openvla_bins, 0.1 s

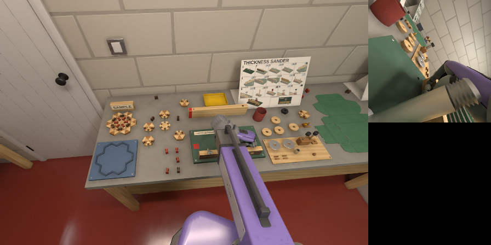R 345 128 887, 36 81 46, 93 -25 -28, 1, tips 16 32 122, 16 64 123, 7 33 80, -8 30 73, -17 31 63. Base. Camera 829, 0 -60 -80

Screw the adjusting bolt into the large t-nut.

129 128 128 125 105 145 9 128 127 128 128 129 128 128 128 128 128 128 128 128 128 128 128 128 128
